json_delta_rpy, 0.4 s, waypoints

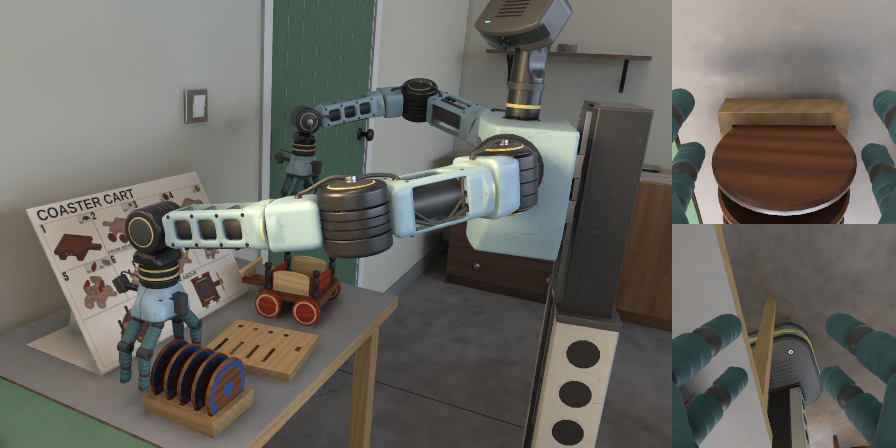R 561 -223 158, 1 -1 -100, -30 -95 0, 47, tips 19 -32 131, 19 32 131, -19 31 131, -19 -31 131. L 552 432 61, 0 0 -100, -17 -98 0, 102, tips 19 59 131, 19 -59 131, -19 -59 131, -19 59 131. Base. Camera 91 1117 533, 26 -92 -28, -96 -28 5

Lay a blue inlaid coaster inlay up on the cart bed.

{"right": {"position": {"x": 0.0, "y": 0.1, "z": 0.0}, "index": {"index_x": 0.0, "index_y": -0.1, "index_z": 0.1}, "middle": {"middle_x": 0.0, "middle_y": -0.2, "middle_z": 0.0}, "ring": {"ring_x": 0.0, "ring_y": 0.0, "ring_z": 0.1}}, "left": {"position": {"x": 0.3, "y": -0.2, "z": -0.3}, "rotation": {"roll": 0.0, "pitch": -0.1, "yaw": -0.1}, "grip": 0.82, "thumb": {"thumb_x": 0.0, "thumb_y": -5.0, "thumb_z": 0.0}, "index": {"index_x": 0.0, "index_y": 5.0, "index_z": 0.0}, "middle": {"middle_x": 0.0, "middle_y": 5.0, "middle_z": 0.0}, "ring": {"ring_x": 0.0, "ring_y": -5.0, "ring_z": 0.0}}, "base": {"forward": 0.0, "left": -0.1, "turn_left": 0.0}}
